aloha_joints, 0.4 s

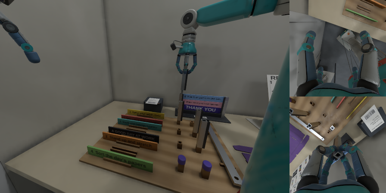R joints 57 107 -55 95 108 -90 69, 358 -578 280, -2 2 -100, 43 -90 -2, 11, tips 0 -13 123, 14 0 124, 0 11 124, -16 0 123. L joints 101 27 -65 87 -78 100 -8, 419 6 325, 0 0 -100, 0 -100 0, 126, tips 0 73 123, 73 0 123, 0 -73 123, -73 0 123. Torso joints 453. Base. Head -46 17. Camera 142 -67 311, 66 -68 -30, -72 -70 0
[1.760, 0.476, -1.130, 1.511, -1.368, 1.747, -0.139, 1.00, 0.000, 0.073, 0.123, 0.073, 0.000, 0.123, 0.000, -0.073, 0.123, -0.073, 0.000, 0.123, 0.991, 1.875, -0.967, 1.652, 1.892, -1.565, 1.205, 0.08, 0.000, -0.013, 0.123, 0.014, 0.000, 0.124, 0.000, 0.011, 0.124, -0.016, 0.000, 0.123, 0.453, 0.000, 0.000, 0.000, -0.800, 0.302]

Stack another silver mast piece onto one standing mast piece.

[1.760, 0.476, -1.131, 1.511, -1.368, 1.748, -0.139, 1.00, 0.000, 0.073, 0.123, 0.073, 0.000, 0.123, 0.000, -0.073, 0.123, -0.073, 0.000, 0.123, 1.146, 1.634, -1.054, 1.074, 1.737, -1.694, 0.877, 0.00, 0.000, 0.000, 0.116, -0.007, 0.000, 0.112, 0.000, -0.010, 0.110, 0.005, 0.000, 0.112, 0.453, 0.000, 0.000, 0.000, -0.800, 0.302]
